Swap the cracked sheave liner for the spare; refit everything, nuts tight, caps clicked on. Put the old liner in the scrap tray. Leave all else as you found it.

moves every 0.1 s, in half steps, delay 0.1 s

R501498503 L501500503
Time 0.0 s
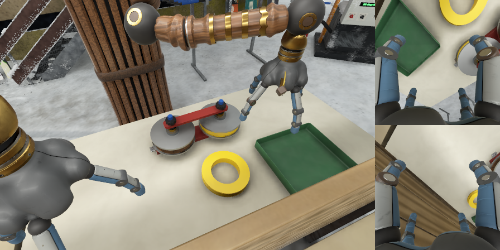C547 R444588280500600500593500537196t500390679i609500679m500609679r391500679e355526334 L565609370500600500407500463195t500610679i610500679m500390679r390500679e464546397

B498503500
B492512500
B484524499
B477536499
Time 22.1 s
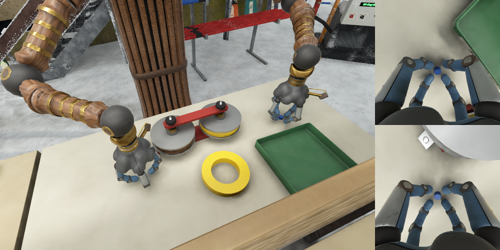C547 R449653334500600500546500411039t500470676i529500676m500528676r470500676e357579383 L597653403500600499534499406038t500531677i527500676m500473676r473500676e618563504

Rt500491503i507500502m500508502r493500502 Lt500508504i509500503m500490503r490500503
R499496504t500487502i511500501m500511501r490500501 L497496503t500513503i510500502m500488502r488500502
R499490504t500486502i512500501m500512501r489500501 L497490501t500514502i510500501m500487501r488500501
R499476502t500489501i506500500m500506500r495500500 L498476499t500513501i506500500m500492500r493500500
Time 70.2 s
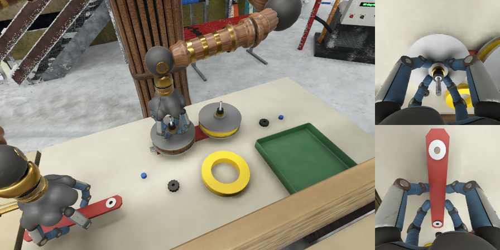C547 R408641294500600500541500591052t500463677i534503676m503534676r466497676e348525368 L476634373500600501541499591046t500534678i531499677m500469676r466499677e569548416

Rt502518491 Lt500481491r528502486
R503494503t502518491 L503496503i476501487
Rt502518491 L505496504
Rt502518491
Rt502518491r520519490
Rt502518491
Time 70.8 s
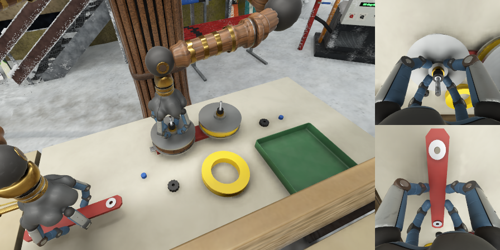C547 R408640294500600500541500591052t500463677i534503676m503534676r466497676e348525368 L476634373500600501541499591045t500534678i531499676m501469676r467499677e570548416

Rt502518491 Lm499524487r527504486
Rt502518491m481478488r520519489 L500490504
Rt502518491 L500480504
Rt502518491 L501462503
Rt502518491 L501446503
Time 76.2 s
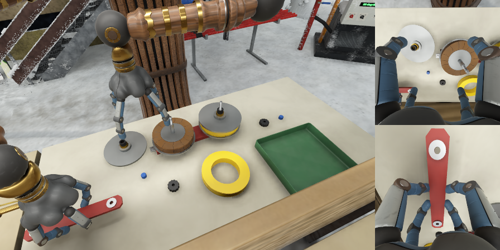C547 R408640294500600500541500591052t500463677i534503676m503534676r466497676e348525368 L451610370499600499541501591191t500605679i605500679m500395679r395500679e553537405

Rt502518491 L591524514
Rt502518491 L571550510
Rt502518491 L548574508
Rt502518491 L524588505e507544516
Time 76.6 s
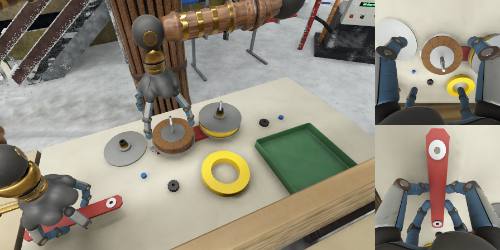C547 R408640294500600500541500591052t500463677i534503676m503534676r466497676e348525368 L473616373499600500541500591191t500605679i605500679m500395679r395500679e569540413

Rt502518491 L507590503e493540508
Rt502518491 L500576504
Rt502518491 L500556504t500497500i498500500m500502500r502500500
Rt502518491 L502538505t500491500i492500500m500507500r507500500
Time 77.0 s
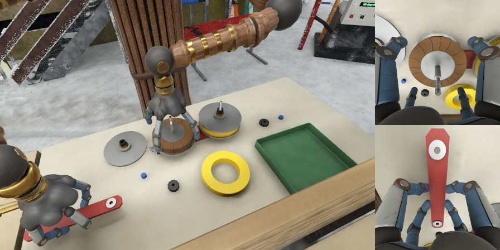C547 R408640294500600500541500591052t500463677i534503676m503534676r466497676e348525368 L476635373500600501541499591190t500605679i605500679m500395679r395500679e570549416

Rt502518491 L501524503t500488500i489500500m500511500r511500500
Rt502518491 L501510503i489500499m500511499r511500499
Rt502518491 L501502503t500494499i490500499m500510499r510500499
Rt502518491 Lt500496500i491500500m500509500r510500500
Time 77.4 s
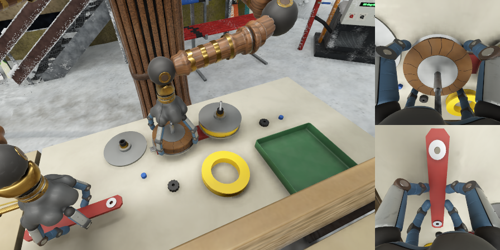C547 R408640294500600500541500591052t500463677i534503676m503534676r466497676e348525368 L476642373500600500541500591171t500595679i596500679m500404679r404500679e569553417

Rt502518491 Lt500495500i500501500m500499500r499500500
Rt502518491 Lt500499502i488500502m500512502r512500502
Rt502518491 Lt500490502i474500501m500525501r525500501
Rt502518491 Lt500482502i463500499m500537499r537500499
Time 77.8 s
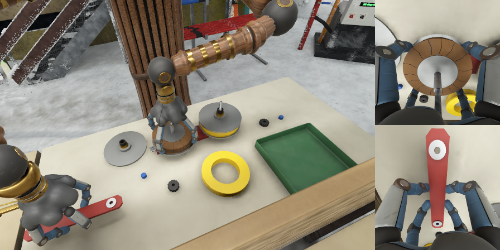C547 R408640294500600500541500591052t500463677i534503676m503534676r466497676e348525368 L476642373500600500541500591163t500591679i591500679m500409679r408500679e569553417

Rt502518491 Lm500534499
Rt502518491 Li465499499
Rt502518491
Rt502518491
Rt502518491 L502498505
Rt502518491
Rt502518491
Rt502518491
Rt502518491
Rt502518491 L501494503
Rt502518491 L501486503
Rt502518491 L501468503
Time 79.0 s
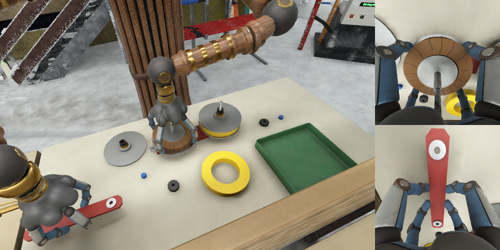C547 R408640294500600500541500591052t500463677i534503676m503534676r466497676e348525368 L476641373500600501541499591160t500592680i589501679m500412679r410501679e569553417

Rt502518491 L501448503e503472493
Rt502518491 L500434504e504464491
Rt502518491 L500426504e504464491
Rt502518491 L503418503e505460491
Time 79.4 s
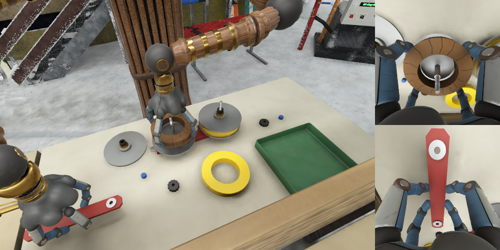C547 R408640294500600500541500591052t500463677i534503676m503534676r466497676e348525368 L476632373500600500541500591160t500592680i589501679m500412679r410501679e570547416

Rt502518491 L504400500e508448490
Rt502518491 L525402497e518448498
Rt502518491 L555422491e535458514
Rt502518491 L587450485e554474532
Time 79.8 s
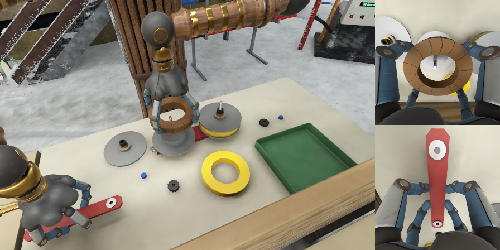C547 R408640294500600500541500591052t500463677i534503676m503534676r466497676e348525368 L480611372500600500541500591160t500592680i589501679m500412679r410501679e574537415

Rt502518491 L610476483e564486544
Rt502518491 L621492481e566494551
Rt502518491 L622496479e564494555
Rt502518491 L622496479e555494551
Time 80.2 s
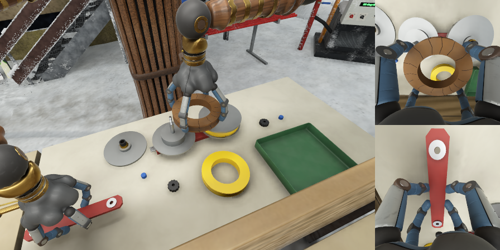C547 R408640294500600500541500591052t500463677i534503676m503534676r466497676e348525368 L500607368500600500541500591160t500592680i589501679m500412679r410501679e588533425

Rt502518491 L622496479e550492549
Rt502518491 L620496478e544492547
Rt502518491 L622496479e538494545
Rt502518491 L622496479e533494541
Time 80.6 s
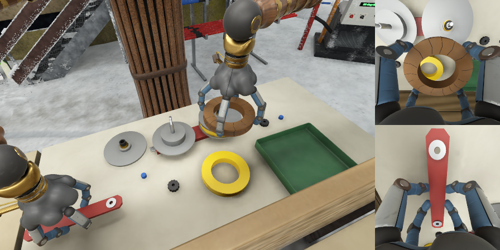C547 R408640294500600500541500591052t500463677i534503676m503534676r466497676e348525368 L530607362499600500541500591160t500592680i589501679m500412679r410501679e601532437

Rt502518491 L622496479e529494537
Rt502518491 L622496479499502497500e524494533
Rt502518491 L622494479e520490527
Rt502518491 L621496481e514496520
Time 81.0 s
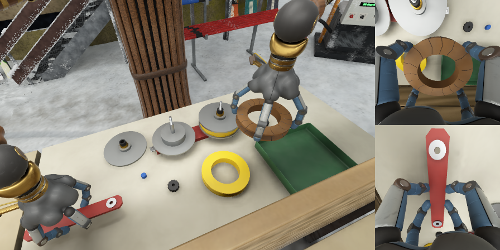C547 R408640294500600500541500591052t500463677i534503676m503534676r466497676e348525368 L554607357500600500542500591160t500592680i589501679m500412679r410501679e608530447

Rt502518491r521519489 L621496481500500500500e511496517
Rt502518491 L618498479e505496508
Rt502518491 L616504478e501502503
Rt502518491 L595526483i465500499r535500499e495516496
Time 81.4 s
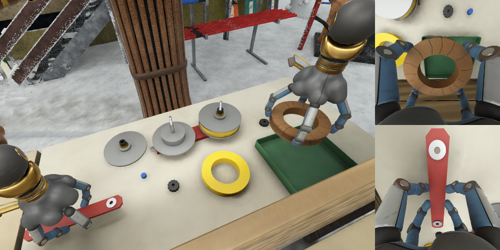C547 R408640294500600500541500591052t500463677i534503676m503534676r466497676e348525368 L580608352499600501543500590160t500592680i589501679m500412679r410501679e611529452

Rt502518491 L564560490499502497500e488534487
Rt502518491 L534586496e485546490
Rt502518491 L509598499e481556488
Rt502518491 L497582501e482546486
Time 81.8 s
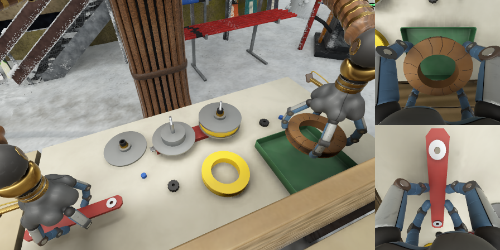C547 R408640294500600500541500591052t500463677i534503676m503534676r466497676e348525368 L597623349499600501544499590160t500592680i589501679m500412679r410501679e610535452

Rt502518491 L494556504e485534490
Rt502518491 L495526502e488518491
Rt502518491 L497508503e491506490
Rt502518491 Le493502491
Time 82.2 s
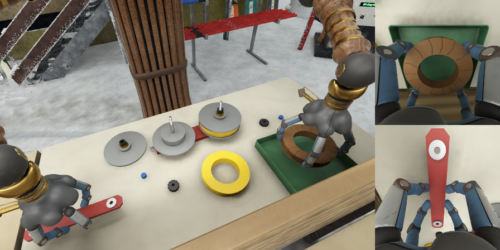C547 R408640294500600500541500591052t500463677i534503676m503534676r466497676e347525368 L596634349500600500544500590160t500592680i589501679m500412679r410501679e608543451

Rt502518491
Rt502518491
Rt502518491
Rt502518491
Rt502518491
Rt502518491 L497494501
Rt502518491
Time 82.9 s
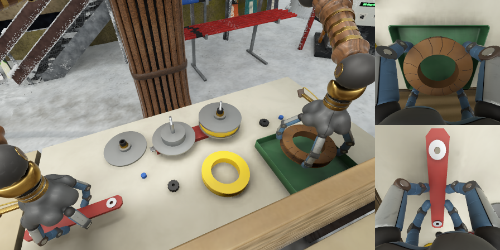C547 R408640294500600500541500591052t500463677i534503676m503534676r466497676e348525368 L596634349500600500543500590160t500592680i589501679m500412679r410501679e608543451

Rt502518491
Rt502518491 L500496504
Rt502518491 L500498504
Rt502518491 L500512504
Rt502518491 L501528503
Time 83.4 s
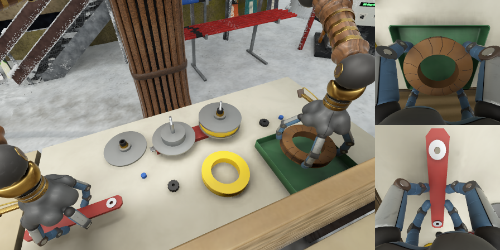C547 R408640294500600500541500591052t500463677i534503676m503534676r466497676e348525368 L596634349500600500543500590160t500592680i589501679m500412679r410501679e608543451

Rt502518491 L499548502
Rt502518491 L499562502t500486501i473500500m499524500r527500500e480532486
Rt502518491 L499554504t500495501i491500501m500508501r509500501e482526486
Rt502518491 L501530503t500501500i501500500m500499500r499500500e485518488
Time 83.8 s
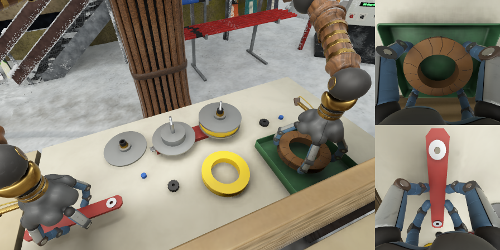C547 R408640294500600500541500591052t500463677i534503676m503534676r466497676e348525368 L596645349500600501543499590160t500592680i589501679m500412679r410501679e606548450

Rt502518491 L500508504t500501500i501500500m500499500r499500500e490508492
Rt502518491 L499500504t500501500i502500500m500498500r498500500
Rt502518491 Lt500502500i502500500m500498500r498500500
Rt502518491 Lt500505500i506500500m500493500r495500500
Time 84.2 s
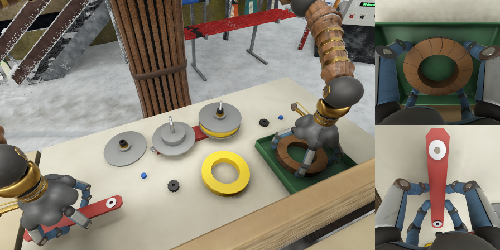C547 R408640294500600500541500591052t500463677i534503676m503534676r466497676e348525368 L596650349500600500544500590165t500594680i591501679m500410679r407501679e605550450

Rt502518491 Lt500510499i511499500m500488500r490499500
Rt502518491 Li510499500m500489500r490499500
Rt502518491 Lt500505499
Rt502518491 L500494504
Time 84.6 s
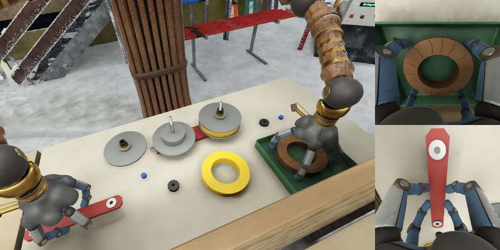C547 R408640294500600500541500591052t500463677i534503676m503534676r466497676e348525368 L596650349500600501543499590184t500603679i601500679m500399679r398501679e605550449

Rt502518491 L501484503m500499500
Rt502518491 L501470503
Rt502518491 L501454503
Rt502518491 L495444502
